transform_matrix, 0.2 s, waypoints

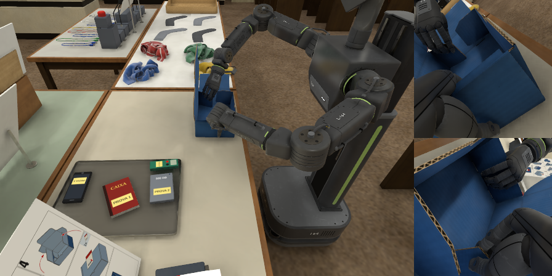R 555 -130 53, 36 -2 -93, 11 99 2, 0, tips 14 33 104, 18 45 106, 4 42 103, -10 41 100, -23 40 92. L 527 85 20, -1 -10 -100, -7 99 -10, 4, tips 15 -29 105, 20 -44 104, 3 -47 104, -10 -49 102, -24 -50 92. Base. Camera 596 845 642, -2 -76 -65, -100 2 1
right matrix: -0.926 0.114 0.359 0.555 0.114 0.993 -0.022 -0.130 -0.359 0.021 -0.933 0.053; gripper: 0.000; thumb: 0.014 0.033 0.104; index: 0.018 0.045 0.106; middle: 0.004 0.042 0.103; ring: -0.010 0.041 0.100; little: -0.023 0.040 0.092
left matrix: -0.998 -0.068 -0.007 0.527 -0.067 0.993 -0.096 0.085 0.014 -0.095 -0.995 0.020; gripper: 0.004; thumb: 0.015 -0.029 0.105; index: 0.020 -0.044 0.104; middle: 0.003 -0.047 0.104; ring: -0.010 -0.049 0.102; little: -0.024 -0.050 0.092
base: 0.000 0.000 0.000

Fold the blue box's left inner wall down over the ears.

right matrix: -0.928 0.112 0.354 0.556 0.111 0.994 -0.025 -0.132 -0.354 0.016 -0.935 0.051; thumb: 0.014 0.032 0.103; index: 0.018 0.049 0.107; middle: 0.004 0.044 0.103; ring: -0.010 0.043 0.100; little: -0.023 0.041 0.092
left matrix: -0.996 -0.078 -0.039 0.528 -0.074 0.992 -0.101 0.086 0.046 -0.097 -0.994 0.014; gripper: 0.000; thumb: 0.017 -0.060 0.089; index: 0.017 -0.033 0.099; middle: 0.004 -0.043 0.102; ring: -0.011 -0.046 0.101; little: -0.024 -0.048 0.092
base: 0.000 0.000 -0.001
